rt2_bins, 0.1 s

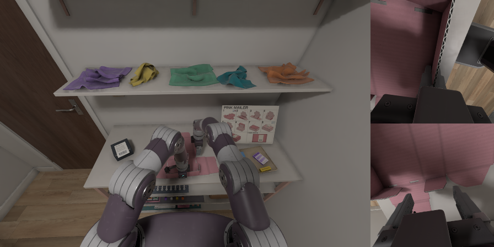R 575 -93 87, -2 0 -100, 100 6 -2, 86. L 410 11 18, 1 -1 -100, -100 -7 -1, 7. Base. Camera 22 -1 862, 72 -1 -70, -1 -100 0

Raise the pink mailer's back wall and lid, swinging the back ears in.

0 129 128 120 128 128 128 22 128 128 128 128 128 128 255 128 128 128
